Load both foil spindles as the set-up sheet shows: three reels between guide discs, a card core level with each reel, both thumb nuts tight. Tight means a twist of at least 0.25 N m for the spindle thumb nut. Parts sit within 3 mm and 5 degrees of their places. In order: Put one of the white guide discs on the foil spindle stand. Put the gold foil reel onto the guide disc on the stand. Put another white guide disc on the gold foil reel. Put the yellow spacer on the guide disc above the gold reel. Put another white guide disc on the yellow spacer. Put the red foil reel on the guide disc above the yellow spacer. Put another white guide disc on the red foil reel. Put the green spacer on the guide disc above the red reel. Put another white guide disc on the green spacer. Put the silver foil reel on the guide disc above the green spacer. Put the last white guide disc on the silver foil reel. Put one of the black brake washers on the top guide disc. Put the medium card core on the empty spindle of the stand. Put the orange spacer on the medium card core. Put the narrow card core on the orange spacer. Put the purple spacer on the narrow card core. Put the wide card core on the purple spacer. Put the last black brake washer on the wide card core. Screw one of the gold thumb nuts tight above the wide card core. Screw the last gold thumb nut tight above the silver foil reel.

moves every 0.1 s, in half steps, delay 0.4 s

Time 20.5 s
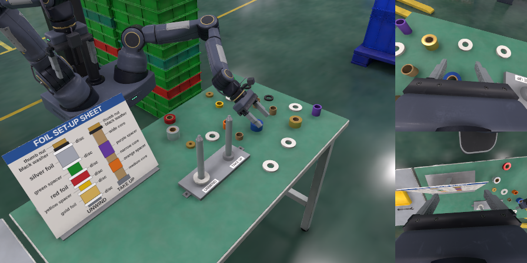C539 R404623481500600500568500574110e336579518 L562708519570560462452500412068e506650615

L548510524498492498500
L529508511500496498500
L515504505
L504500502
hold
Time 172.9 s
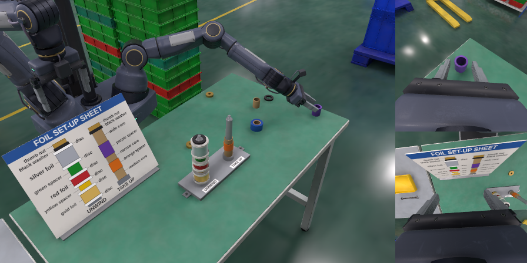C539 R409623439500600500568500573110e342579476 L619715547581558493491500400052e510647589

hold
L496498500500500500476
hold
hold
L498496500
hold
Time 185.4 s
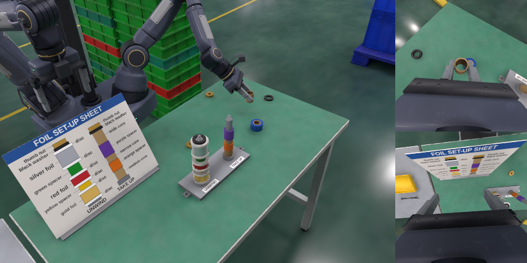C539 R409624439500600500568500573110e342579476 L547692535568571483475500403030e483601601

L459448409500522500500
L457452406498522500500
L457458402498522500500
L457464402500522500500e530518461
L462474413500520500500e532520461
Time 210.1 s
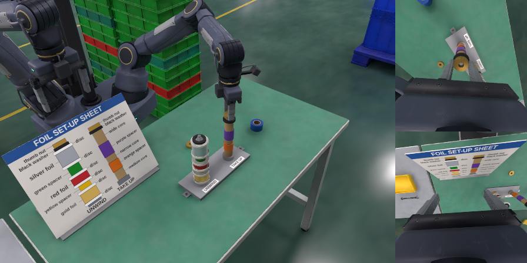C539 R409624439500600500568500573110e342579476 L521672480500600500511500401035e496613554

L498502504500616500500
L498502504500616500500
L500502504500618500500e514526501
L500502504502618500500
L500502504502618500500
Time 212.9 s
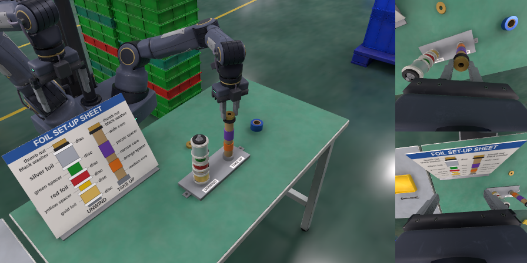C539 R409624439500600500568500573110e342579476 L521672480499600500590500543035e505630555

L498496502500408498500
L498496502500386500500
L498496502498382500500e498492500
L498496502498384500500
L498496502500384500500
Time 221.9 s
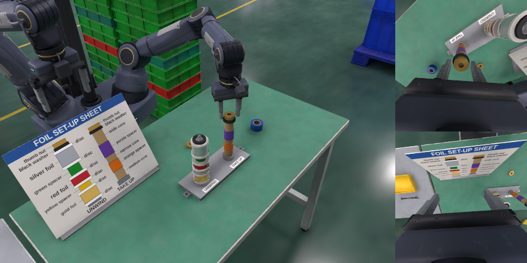C539 R409624439500600500568500573110e342579476 L521673480500600500405500470047e501620556

L500498502500380498500e492488497
L498498502500382500500
L498500502500384500500
L498498500500380500500
L498498500500382500500
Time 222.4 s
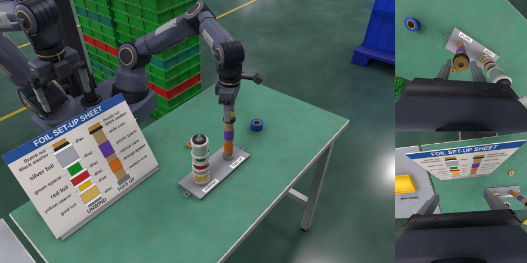C539 R409624439500600500568500573110e342579476 L521673480500600500482500402047e498615555

L498498502500380500500
L498498502500380500500
L498498502500382500500
L498498502500392500482
L498498502500430500500
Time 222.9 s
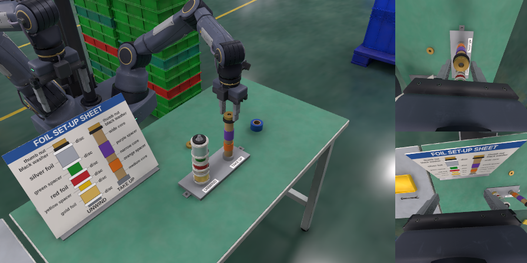C539 R409624439500600500568500573110e342579476 L521673480500600500577500437047e495611554

L498498502500474500500
hold
hold
hold
L498498500500508500500
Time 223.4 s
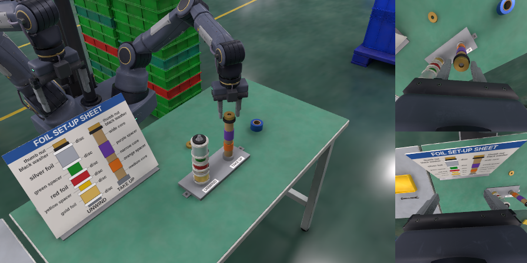C539 R409624439500600500568500573110e342579476 L520673480500600500599500516047e491607553

L498498500500548500500
L498498500500592500490e516520504
L498498500500616500500
L498498500500618500500
L498498500500618500500
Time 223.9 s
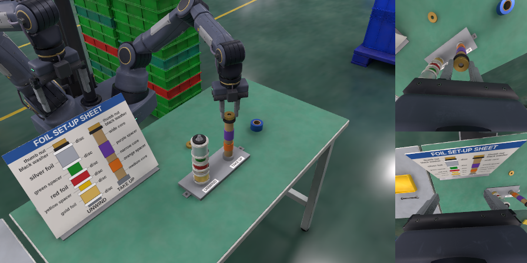C539 R409624439500600500568500573110e342579476 L521673480500600500599500512036e491607553

L498498500500618500500
L498498502500620502500
L496498502500620502500
L496498502500618500500
L496498502500620500500
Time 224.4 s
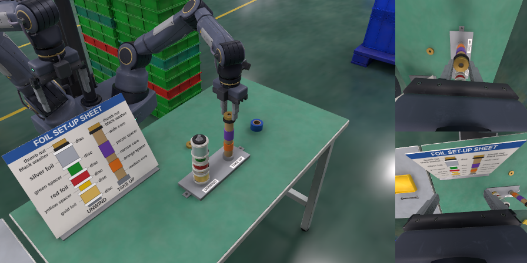C539 R409624439500600500568500573110e342579476 L521673480500600501562500421036e495611554

L496498502500620500500
L496498502500618500500
L496498502500618500500
L496498502500618500500e514524501
L498498502500618500500
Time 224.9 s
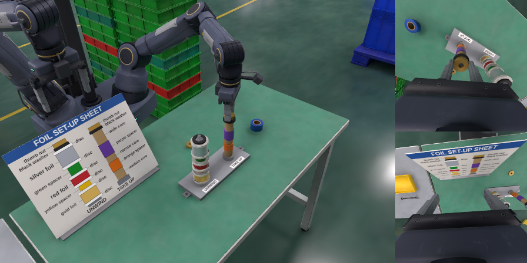C539 R409624439500600500568500573110e341579476 L521673480500600500459500409036e498615555

L498498502500618500500
L498498504500618500500
L498498504500618500500
L498498504500620500500
L498498502500618500500
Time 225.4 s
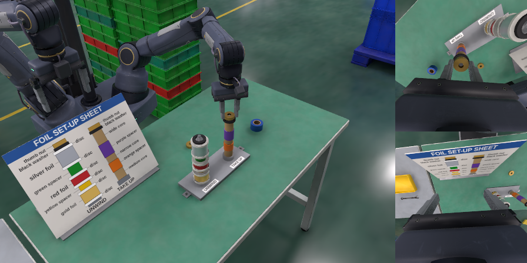C539 R409624439500600500568500573110e341579476 L521673480500600499400500493036e501620556

L498498502500620500500
L498498502500620500500
L500498502500620498500
L500498502500618498500e508520495
L500498502500618500500
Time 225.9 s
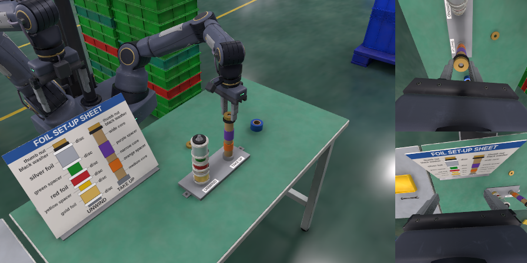C539 R409624439500600500568500573110e341579476 L520673480500600499446500584036e503624556

L500498502500620500511
L500498502500618500500
L498498502500612500500
L498498502500572500500
L498500502500528500500
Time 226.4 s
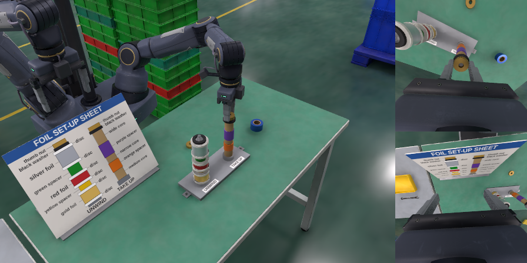C539 R409624439500600500568500573110e341579476 L520673480499600500549500587036e505628556

hold
hold
hold
hold
L498498500500452500500
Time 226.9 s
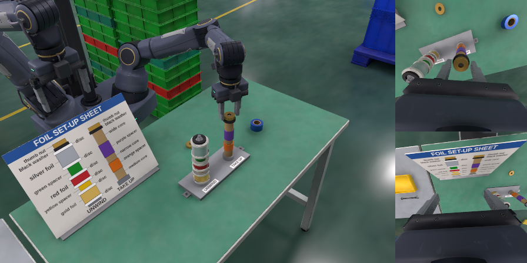C539 R409624439500600500568500573110e342579476 L521673480500600500591500541047e505630555

L498498500500404500500
L498498502500384500500e498494500
L498498502500382498500
L498498502500382500500
L498498500500382500500
L500498500500380500500
L498498500500380500500
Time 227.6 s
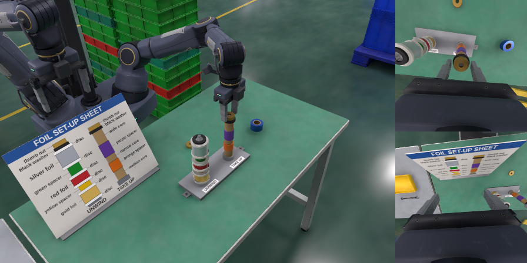C539 R409624439500600500568500573110e342579476 L521673480499600500556500583047e505629555

L498498502498380498500
L498498502500382498500e496492502
L500498502500382500500
L498500500500380500500
L498498502500380500500
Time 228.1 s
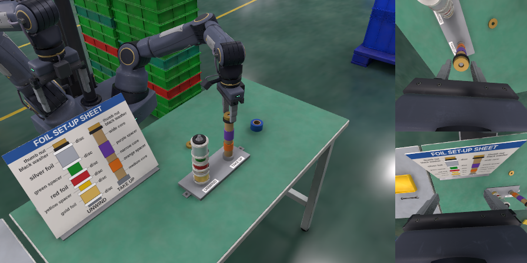C539 R409624439500600500568500573110e342579476 L521673480500600500454500589047e503625555

L498498502500380500500
L498498502498382500500
L498498500500384498500
L498498502500382500500
L498498502500382500500
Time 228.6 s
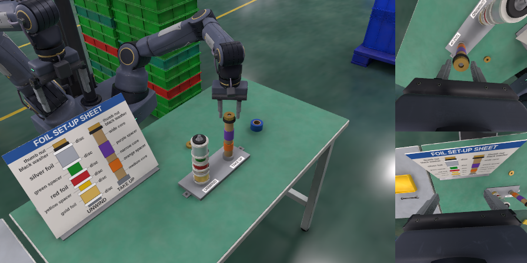C539 R409624439500600500568500573110e342579476 L521673480500600500400500502047e502621556

L498498502500382500500
L498498500500380500500
L500498502500380500500e491490495
L498498502500382500500
L498498502500380500500
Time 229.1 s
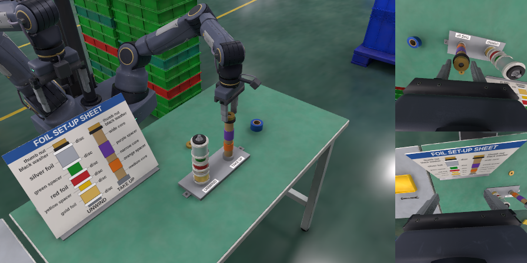C539 R409624439500600500568500573110e342579476 L521673480500600500450500413047e499617555

L498498502500382500500
L498498500500380500500
L498498500500384500500
L498498502500380500500
L498498502500390500483
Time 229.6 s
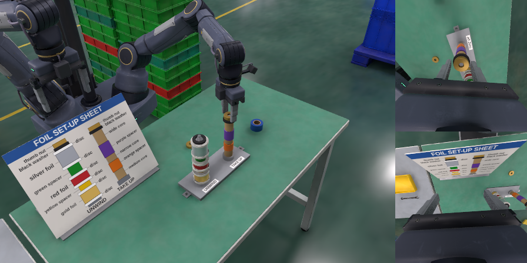C539 R409624439500600500568500573110e342579476 L521673480500600500553500415047e496612555

L498498502500428500500
L500498502500474500500
hold
L498500502500508500500
L498500502500548500500
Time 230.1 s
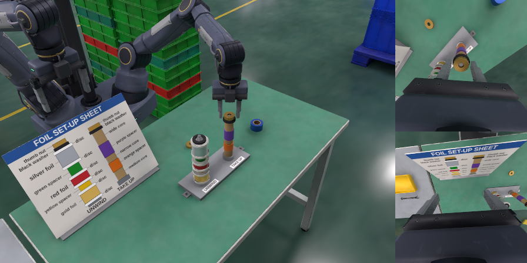C539 R409624439500600500568500573110e342579476 L521673480500600500600500505047e492608553

L498500502500592500500e518520504
L498500502500614500490
L498500502500618500500
L498500502500620500500
L498500502500622500500
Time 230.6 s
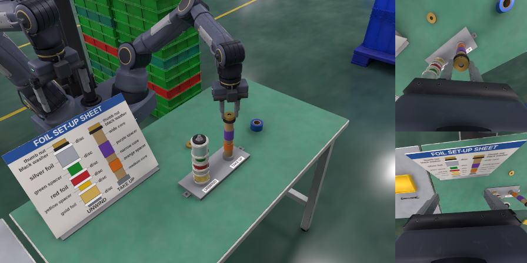C539 R409624439500600500568500573110e342579476 L521673480500600500600500504036e492608553

L498500502500618500500
L498500502500616500500
L498500502500620500500
L498500502500620500500
L498500502500618500500
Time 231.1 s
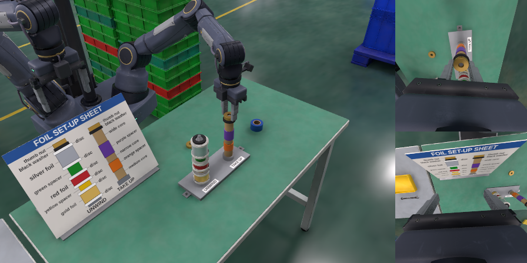C539 R409624439500600500568500573110e341579476 L521673480500600500551500414036e496612555

L498500502500618500500
L498500502500618500500
L498500502500618500500e514524501
L498500502500620500500
L498500502500620500500
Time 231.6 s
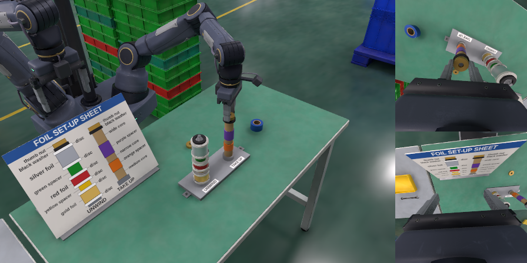C539 R409624439500600500568500573110e341579476 L521673480500600500450500414036e499617555

L498500502500618500500
L498500502500616500500
L498500502500620500500
L498500502500620500500
L498500502500620500500
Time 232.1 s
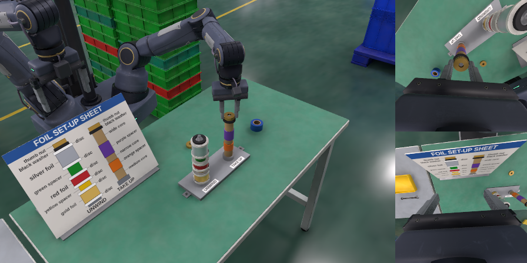C539 R409624439500600500568500573110e341579476 L521673480500600500400500504036e502621556

L498500502500618500500
L498500502500618500500e508522497
L498500502500618500500
L498500502500618500500
L498500502500618500511
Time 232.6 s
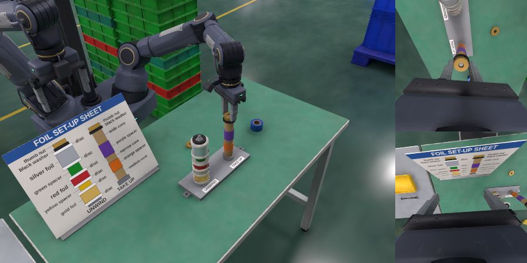C539 R409624439500600500568500573110e341579476 L521673480500600500456500590036e503625556

L498500502500620500500
L498500502500612500500
L498498502500570500500
L498498500500526500500
hold
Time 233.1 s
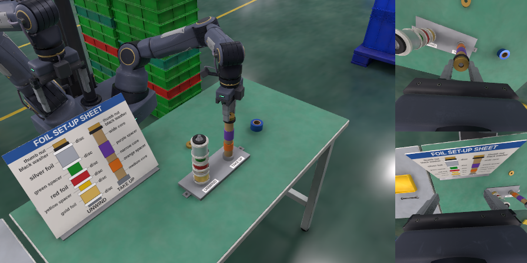C539 R409624439500600500568500573110e341579476 L521673480500600500558500582036e505629556

hold
hold
hold
L498498502500452500500
L498498502500404500500e498496500
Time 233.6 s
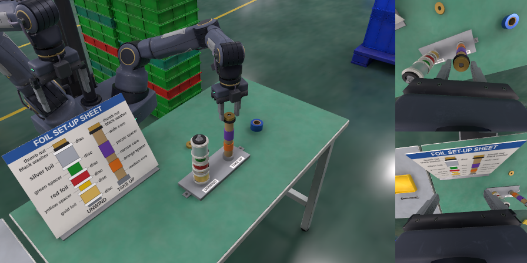C539 R409624439500600500568500573110e341579476 L521673480500600500591500541047e505630555

L498498502500384500500
L500498502500384500500
L500498500500382500500
L498498500500382500500
L498498502500382500500
L498498502498384500500e498492502
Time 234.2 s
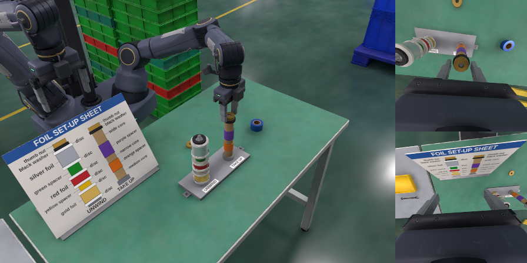C539 R409624439500600500568500573110e342579476 L520674480500600500557500582047e505629555

L498498502500380500500
L498498502500380500500
L498498500500382498500
L498498500500382498500
L498498502500380500500
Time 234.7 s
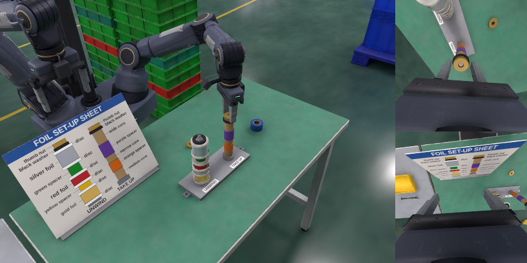C539 R409624439500600500568500573110e342579476 L521673480500600500455500589047e503625556

L498498502498382500500
L500498502500382500500
L498498502500382500500e494490497
L498498500500382500500
L498498502500380500500
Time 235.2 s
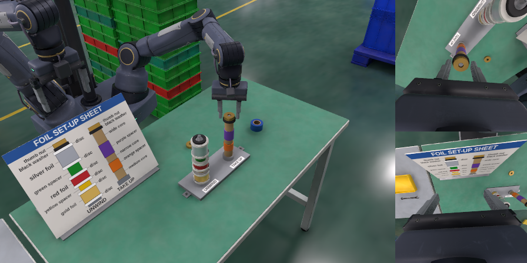C539 R409624439500600500568500573110e342579476 L521673480500600500400500503047e501621556

L498498502500382500500
L498500502500390498480
L498498500500430500500
L498498500
L500500502500496500500
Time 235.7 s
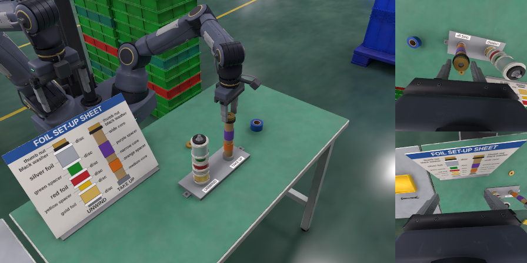C539 R409624439500600500568500573110e342579476 L521673480500600500450500413047e499617555

L500500502
hold
L498498502500508500500
L498498502500548500500
L498498502500592500500
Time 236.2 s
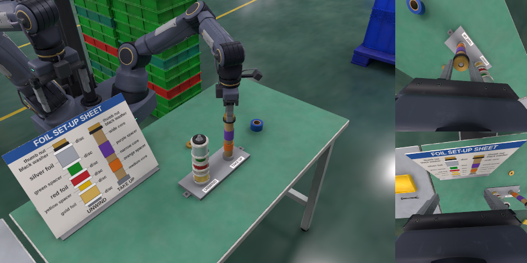C539 R409624439500600500568500573110e342579476 L521673480500600500501500400036e498615555

L498498502500616500500
L498498502500618500500
L498498502500622500500e514524503
L498498502500620500500
L498498502500622500500
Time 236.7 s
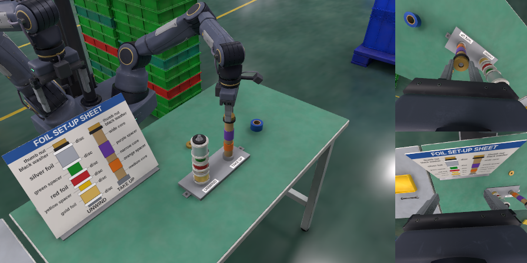C539 R409624439500600500568500573110e342579476 L521673480500600500468500405035e498616555

L498498502500622500500
L498498502500622500500
L498498502500618500500
L498498502500618500500
L498498502500616500500
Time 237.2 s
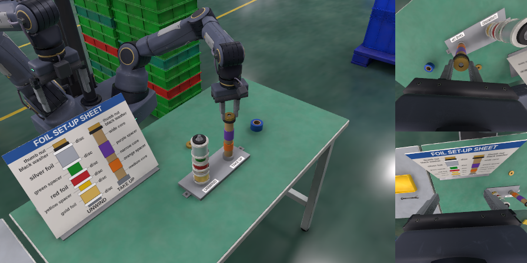C539 R409624439500600500568500573110e341579476 L521673480500600500401500484035e501621556

L498498502500608500500
L498498502500598500500
L498498502500584500500e506518495
L496500502500582500500
L496500502500580500500
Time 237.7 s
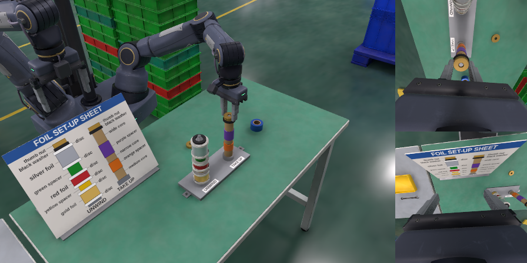C539 R409624439500600500568500573110e341579476 L521674480500600500439500579035e503624556

L498500502500576500500
L500500502500574500500
L498500502500578500500
L498500502500578500500
L498500502500576500500
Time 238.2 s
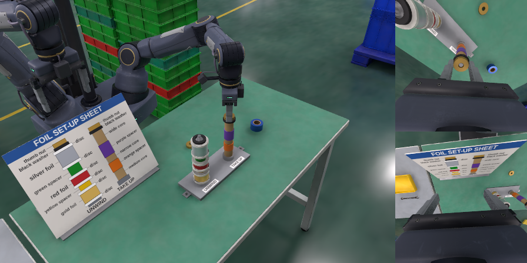C539 R409624439500600500568500573110e341579476 L520674480500600500514500599036e504628556

L500498502500574500500
L498498500500572500511
L500498502500548500500
L498498502
hold
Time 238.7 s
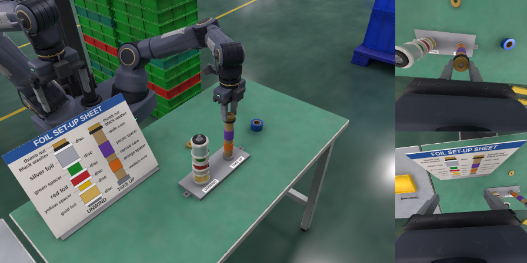C539 R409624439500600500568500573110e342579476 L521674480500600500572500569036e505630555

hold
hold
hold
hold
L496490502500492500500
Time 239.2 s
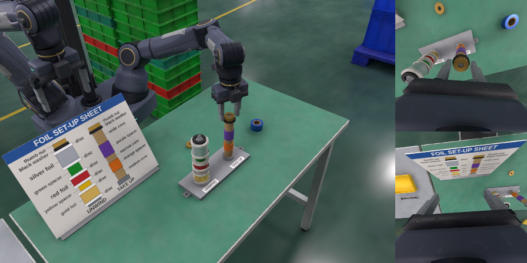C539 R409624439500600500568500573110e342579476 L521674480500600500591500541047e505630555

L490482503500482500500
L482484506500460500500
L473494511500438500500e501494514
L465510513500412500500e504498522
L459522516498396500500
L452536521500386502500
L456536520500382500506
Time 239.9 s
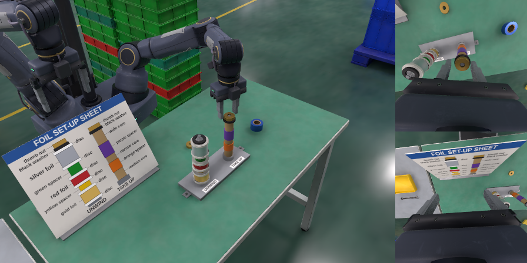C539 R409624439500600500568500573110e342579476 L519671480500600500584500554047e505629556

L457536516500384502500
L461538518500384502500
L464540519500382500500e498490518
L466538519498384500500
L468538519498384500500
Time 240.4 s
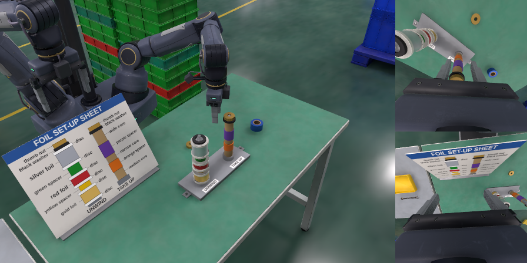C539 R409624439500600500568500573110e342579476 L509677484500600500508500600047e505626562

L470540521500380500500
L470538519500382500500
L472540521500382500500e491482507
L472538521498384500500e492486505
L474538523500384500500e490484503
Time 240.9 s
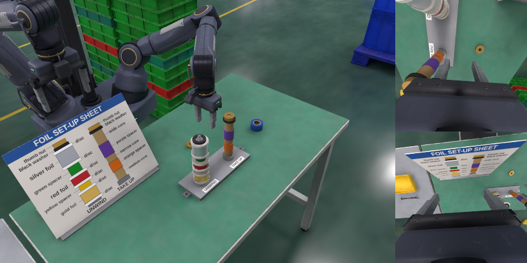C539 R409624439500600500568500573110e342579476 L500688489500600500417500555053e504622567

L474538521500384500500e488480497
L474538521500384500500e487480493
L476536520500386500500e489480493
L478534518500396500500e491484491
L481532516500406500500e491488489
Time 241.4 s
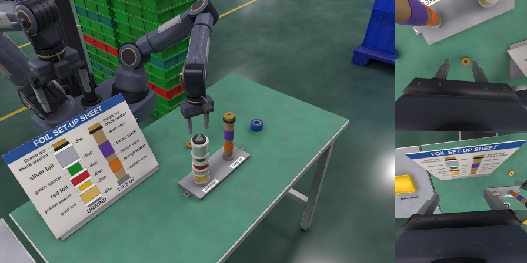C539 R409624439500600500568500573110e342579476 L493699494500600500411500454053e501616568

L483528514500420500500e493490489
L485526513500434500500e495494490
L487524509500446500500
L491518507500464500500
L494514505500480500500
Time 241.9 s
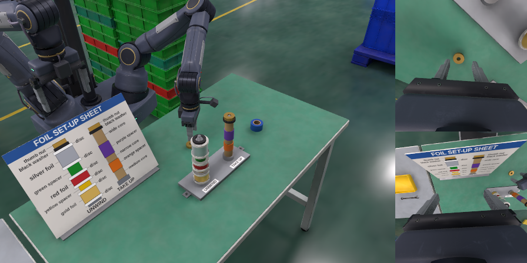C539 R409624439500600500568500573110e342579476 L487709499500600500488500401053e498612566

L498508502500490500500
L498502502
hold
hold
hold
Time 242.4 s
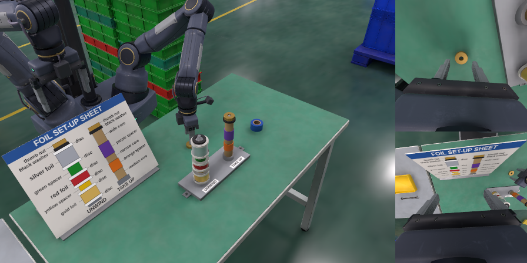C539 R409624439500600500568500573110e342579476 L484715501500600500530501405053e497611564

L500518502
L500536502
L500540500
L500532500498500498500
L500520502
hold
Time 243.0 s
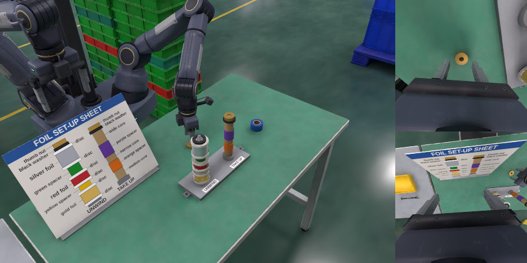C539 R409624439500600500568500573110e342579476 L484717501500600501532501405053e497612563

hold
L498498500500500500476
hold
hold
hold
